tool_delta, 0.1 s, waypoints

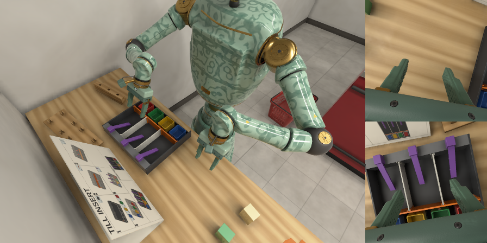R -192 676 588, -27 92 -29, -72 0 69, 80. L 100 705 355, -23 94 -24, -73 0 69, 60. Base. Camera 857, 1 79 61, 100 -2 0

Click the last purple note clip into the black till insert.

R488524491499500499500 L500500499501500499499 B500500500
